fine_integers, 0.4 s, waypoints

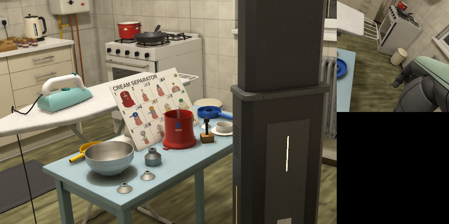R 641 -331 328, 0 3 -100, 100 3 0, 57, tips 20 2 151, 20 103 150, 8 52 90, -13 48 80. Base. Camera -1189 544 723, 93 -19 -32, -22 -98 -5
64134,-33079,32820,-21735,-22353,-289,5698,1979,162,15059,1993,10294,14998,789,5247,8958,-1345,4829,8011,0,0,0

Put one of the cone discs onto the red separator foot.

69692,-25109,32219,-21094,-22599,-784,3952,1978,1204,14877,1992,8473,14994,820,5249,8920,-1295,4831,7954,5,0,-5
